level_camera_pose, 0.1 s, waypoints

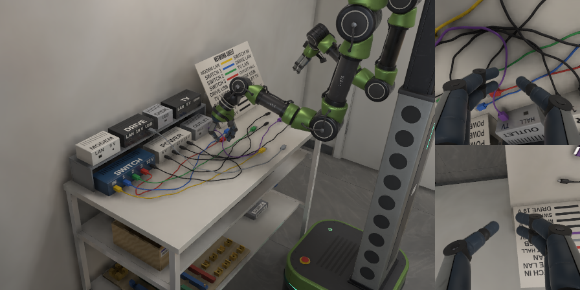R 413 793 2050, -35 90 27, -60 0 -80, 25, tips 0 -21 146, 12 20 146, -12 21 147. L 49 916 1586, 3 99 12, -95 7 -29, 25, tips 0 21 145, 12 -21 147, -12 -21 147. Base. Camera 1764, 2 51 86, 100 -3 0
R603698762465590527440500420025t500500500i500500500m500500500 L512729646503599512405507471025t500500500i500500500m500500500 B500500500

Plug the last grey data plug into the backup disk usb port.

R603698762465590526441500420025i500501500 L550729651504599510401503517025
